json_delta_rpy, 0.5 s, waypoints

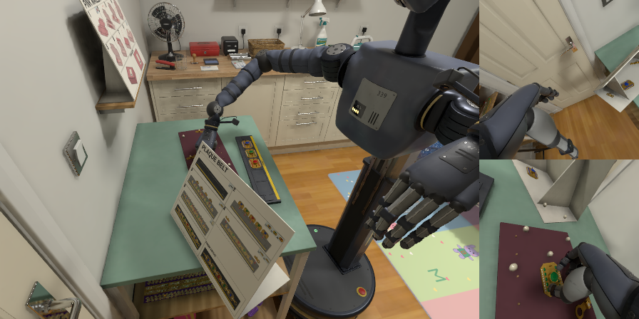R 517 -357 34, 0 0 -100, 66 75 -1, 16, tips 15 25 125, 15 69 126, 6 44 74, -10 40 66, -22 39 60. L 401 345 426, 0 0 -100, -100 0 0, 96, tips 15 12 123, 21 -106 124, 4 -106 125, -13 -107 122, -28 -104 102. Base. Camera 729 474 718, -31 -72 -62, -93 37 3

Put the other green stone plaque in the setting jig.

{"right": {"position": {"x": 0.1, "y": 0.0, "z": -8.1}, "rotation": {"roll": 0.0, "pitch": -0.1, "yaw": 0.0}, "grip": 0.12, "thumb": {"thumb_x": 0.0, "thumb_y": 5.0, "thumb_z": 0.0}, "index": {"index_x": 0.1, "index_y": -5.9, "index_z": -0.2}, "middle": {"middle_x": -0.1, "middle_y": 0.2, "middle_z": 0.2}, "ring": {"ring_x": 0.0, "ring_y": 0.1, "ring_z": 0.1}, "little": {"little_x": 0.3, "little_y": -0.1, "little_z": 0.0}}, "base": {"forward": -0.1, "left": 0.0, "turn_left": 0.0}}
